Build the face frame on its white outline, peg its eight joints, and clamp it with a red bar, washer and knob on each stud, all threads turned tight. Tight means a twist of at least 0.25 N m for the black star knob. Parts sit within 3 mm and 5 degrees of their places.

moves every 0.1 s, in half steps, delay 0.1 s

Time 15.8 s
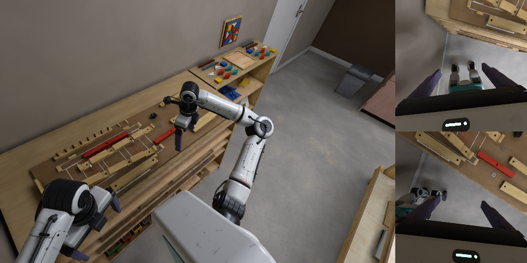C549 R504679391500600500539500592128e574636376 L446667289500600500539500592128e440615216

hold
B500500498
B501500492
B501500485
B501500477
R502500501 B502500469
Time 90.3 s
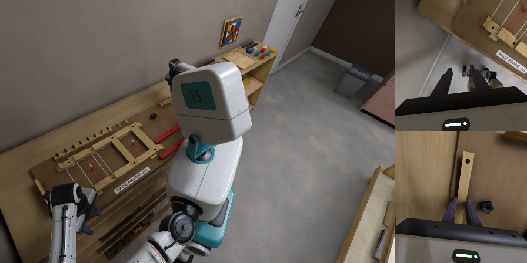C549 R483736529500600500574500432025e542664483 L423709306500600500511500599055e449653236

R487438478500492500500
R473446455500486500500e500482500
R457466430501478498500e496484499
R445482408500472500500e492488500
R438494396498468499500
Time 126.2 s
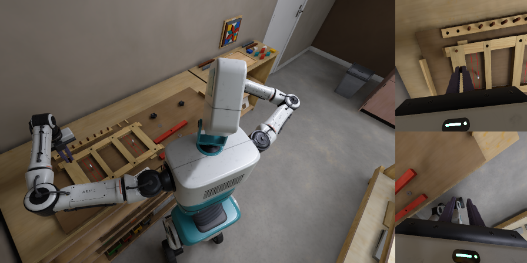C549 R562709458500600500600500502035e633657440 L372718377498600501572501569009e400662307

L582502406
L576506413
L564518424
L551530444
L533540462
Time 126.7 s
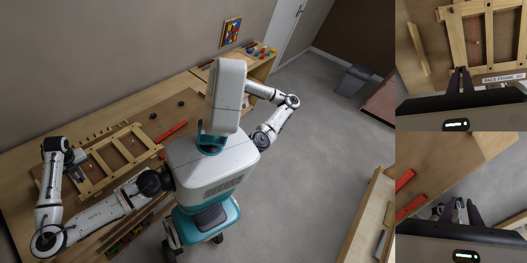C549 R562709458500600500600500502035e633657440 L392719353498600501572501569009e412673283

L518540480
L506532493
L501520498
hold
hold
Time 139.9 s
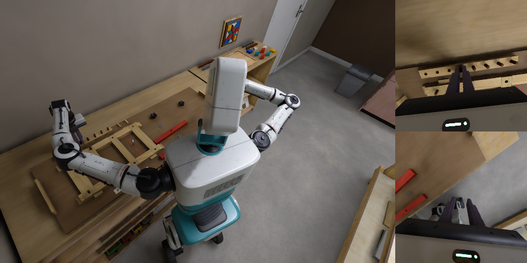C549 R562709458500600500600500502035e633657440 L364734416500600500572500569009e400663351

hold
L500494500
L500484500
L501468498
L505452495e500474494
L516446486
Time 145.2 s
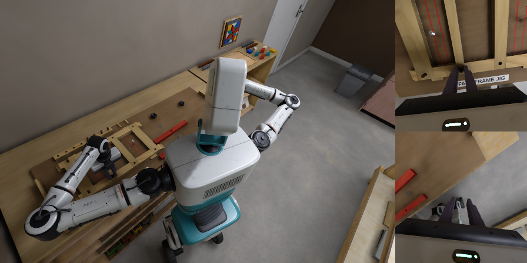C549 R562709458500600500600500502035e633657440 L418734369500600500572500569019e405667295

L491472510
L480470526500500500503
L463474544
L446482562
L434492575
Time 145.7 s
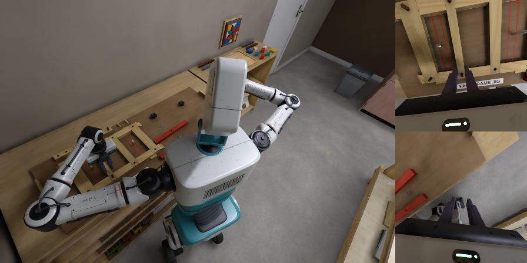C549 R562709458500600500600500502035e633657440 L410727378500600500572500569022e401665304

L427500584
L426500587
L424500589e489484584
L424500589e494484588
L424500589e500490589
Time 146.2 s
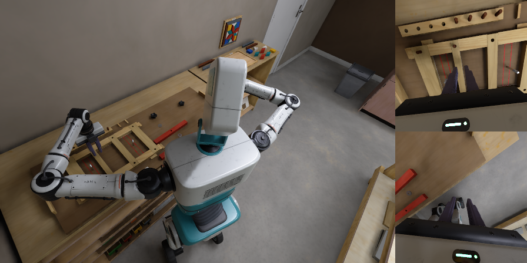C549 R562709458500600500600500502035e633657440 L390726402501600499572500569022e397661328

L424502587e507494595
L428508580e513496595
L440518568
L455526550
L471532529
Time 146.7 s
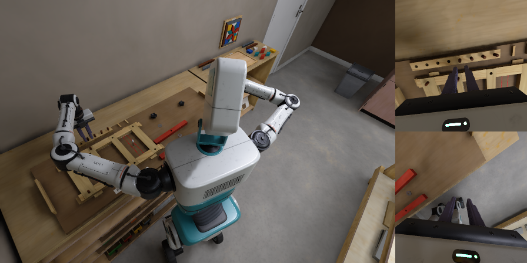C549 R562709458500600500600500502035e633657440 L373730421501600499572500569022e401662352

L484530514
L494522507
L498512501
hold
hold
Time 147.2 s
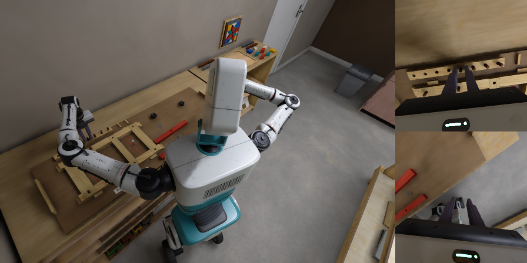C549 R562709458500600500600500502035e633657440 L371735423500600500572500569022e401664355

hold
hold
hold
L500500500500500500478
hold
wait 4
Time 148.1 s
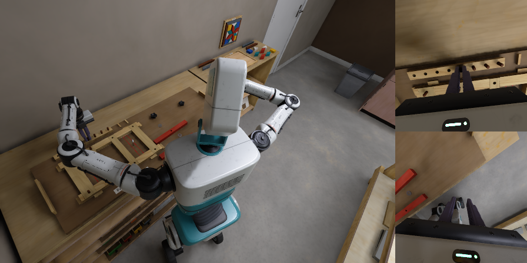C549 R562709458500600500600500502035e633657440 L371735423500600500572500569009e401664355

L500494500
L500484500
L502470501
L506454502
L520446503
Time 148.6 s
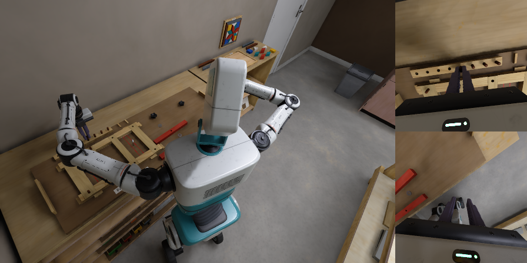C549 R561709458500600500600500502035e633657440 L371730423500600500572500569009e401663355

L537448508
L561462513e500478492
L586482518e500484492
L594498520e501494498
L590510519
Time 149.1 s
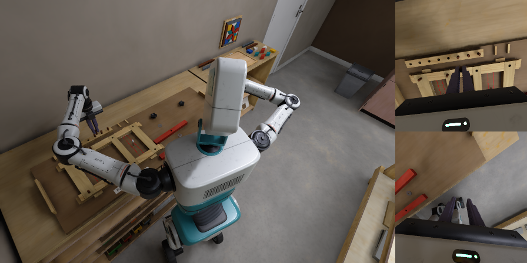C549 R562709458500600500600500502035e633657440 L390720427499600500572501569009e401657353

L573522514
L551532510
L528534506
L510528503
L502518501
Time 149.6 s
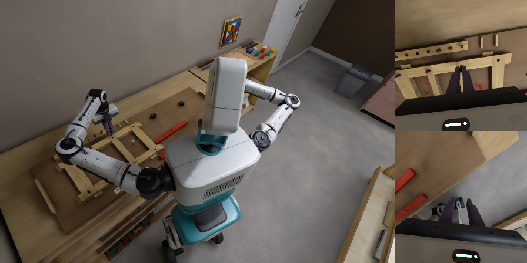C549 R562709458500600500600500502035e633657440 L402727430500600500572500569009e401660355

hold
hold
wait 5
L500502500
L500506500
L500508500
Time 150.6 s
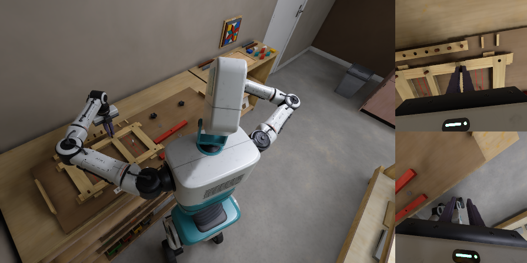C549 R562709458500600500600500502035e633657440 L402728430500600500572500569009e401660355

L500510500
L500510500
L500510500
L500510500
L500512500
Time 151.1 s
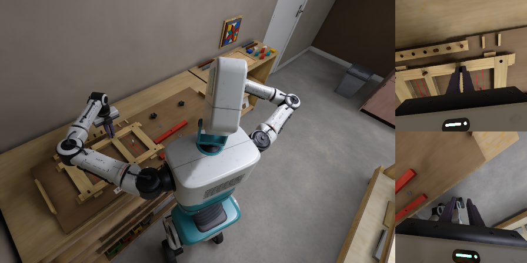C549 R562709458500600500600500502035e633657440 L402731430500600500572500569009e401661355

L500510500
L500510500
L500510500
L500510500
L500508500
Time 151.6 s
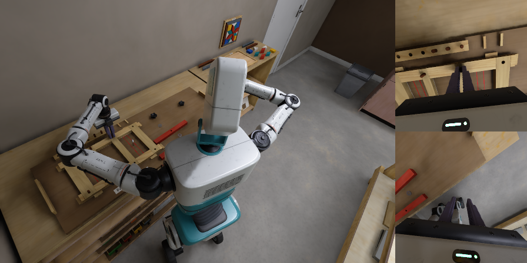C549 R562709458500600500600500502035e633657440 L402734430500600500572500569009e401663355

hold
hold
L500502500500500500510
hold
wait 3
L500500500
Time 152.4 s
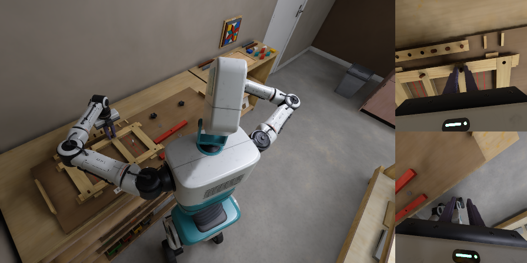C549 R562709458500600500600500502035e633657440 L402735430500600500572500569019e401663355

L500492500
L500482500
L498468499e501482498
L492450500e502474501
L475444501500500500503
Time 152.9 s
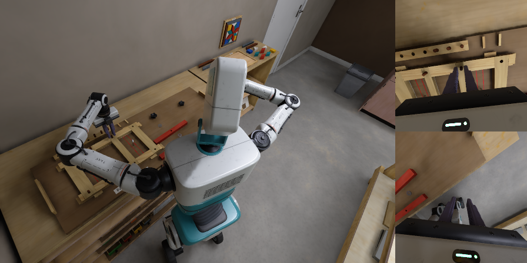C549 R562709458500600500600500502035e633657440 L401728430500600500572500570019e401660355

L454450502
L431468502
L416492502
L421518501
L439540502
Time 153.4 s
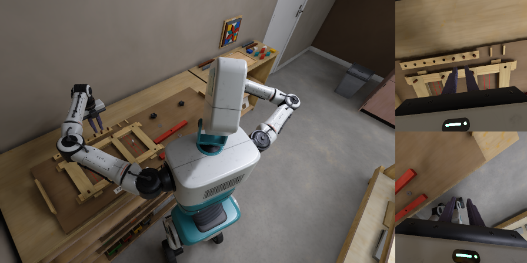C549 R562709458500600500600500502035e633657440 L385721430501600500572500569022e402658357

L462552502
L483554502
L496544501
L500526500
L500512500e500498500
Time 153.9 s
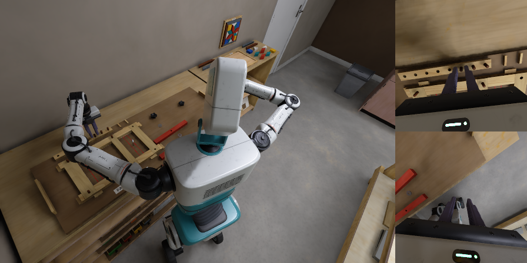C549 R561709458500600500600500502035e633657440 L378734430500600500572500569022e403664360

hold
hold
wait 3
L500500500500500500478
hold
hold
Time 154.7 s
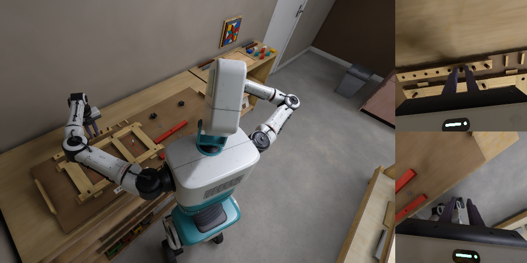C549 R562709458500600500600500502035e633658440 L378734430500600500572500569022e403664360

hold
hold
hold
L500496500
L500484500
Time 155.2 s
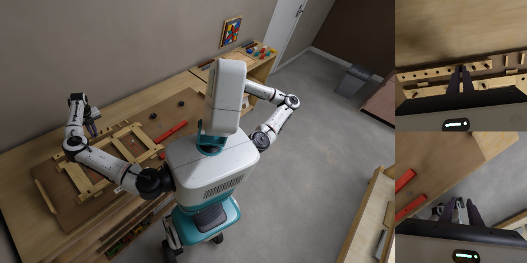C549 R562709458500600500600500502035e633658440 L378734430500600500572500569009e403664360

L502468499
L507450496
L520444487
L538450475
L561464461
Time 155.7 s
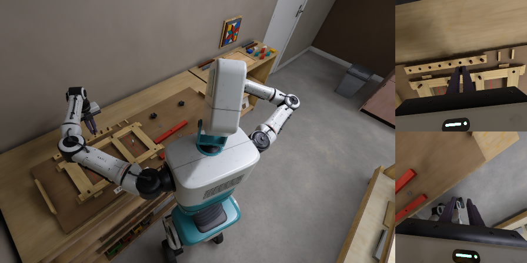C549 R562709458500600500600500502035e633658440 L382722427499600500572500569009e402659355

L581482448e481490435
L591494440e483496433
L598500438e488500439
L601502436e492502446
L601500436e494504453
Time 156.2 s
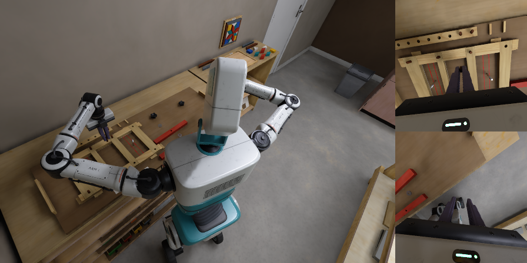C549 R562709458500600500600500502035e633657440 L404719413499600501572500569009e398658340

L601500436e497500460
L601502435
L596506437
L588512445
L570524457
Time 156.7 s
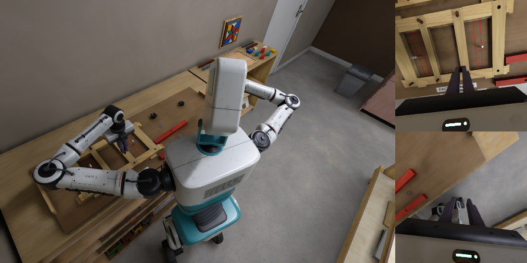C549 R562709458500600500600500502035e633657440 L433720394499600500572500569009e397658329

L550532470
L530534483
L512530493
L502518499
L500508500
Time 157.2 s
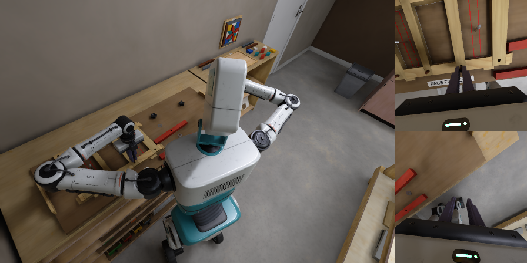C549 R562709458500600500600500502035e633657440 L441728390500600500572500569009e397660329

hold
hold
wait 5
L499504502
L501508502
L501510502
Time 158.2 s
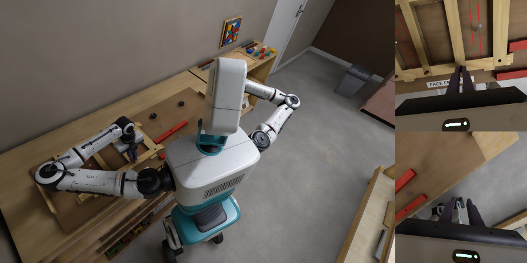C549 R562709458500600500600500502035e633657440 L441729390500600500572500569009e397661329

L500510500
L500510500
L500510500
L500510500
L500510500
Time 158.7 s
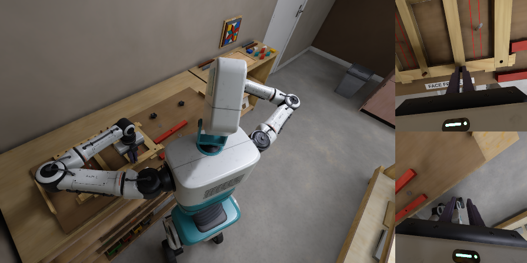C549 R562709458500600500600500502035e633657440 L441732390500600500572500569009e397662330

L500510500
L500510500
L500514500
L500510500
hold
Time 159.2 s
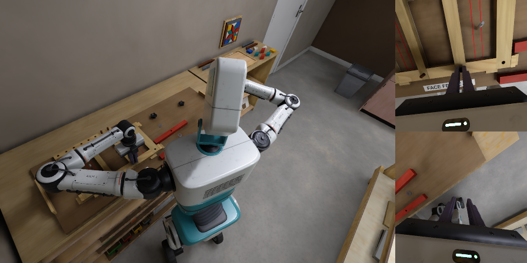C549 R561709458500600500600500502035e633657440 L441734390500600500572500569009e397663330

hold
L500500500500500500510
hold
hold
hold
L500496500
